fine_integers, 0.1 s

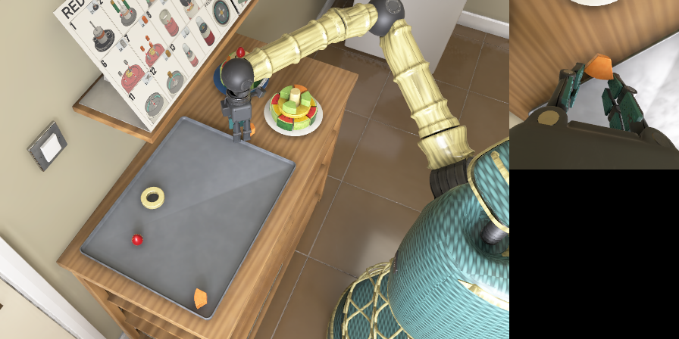R 708 -268 919, 0 -1 -100, -48 88 -1, 43. Camera 481 570 2036, 11 -53 -84, -97 -22 1
70796,-26782,91932,-7753,30424,-130,4288

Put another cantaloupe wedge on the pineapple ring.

67862,-30483,93990,-6708,30764,-117,4103
